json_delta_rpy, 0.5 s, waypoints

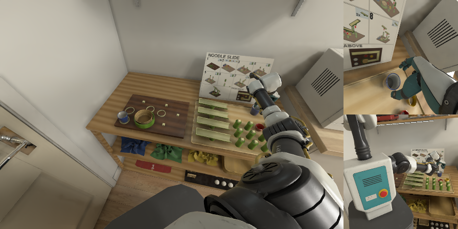R 326 -808 898, 0 0 -100, 0 -100 0, 74, tips 15 2 125, 24 91 126, 6 92 125, -10 40 66, -21 39 60. Base. Head -29 47. Camera 76 -45 1450, 57 -32 -75, -48 -88 1

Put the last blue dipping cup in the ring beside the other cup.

{"arm": {"position": {"x": -0.7, "y": 0.7, "z": -16.6}, "grip": 0.69, "thumb": {"thumb_x": 0.0, "thumb_y": 4.0, "thumb_z": 0.0}, "index": {"index_x": 0.0, "index_y": -3.0, "index_z": 0.0}, "middle": {"middle_x": 0.0, "middle_y": -5.0, "middle_z": 0.0}, "ring": {"ring_x": 0.0, "ring_y": 0.0, "ring_z": -0.1}, "little": {"little_x": 0.2, "little_y": 0.0, "little_z": 0.0}}, "base": {"forward": 0.0, "left": -0.3, "turn_left": 0.0}}
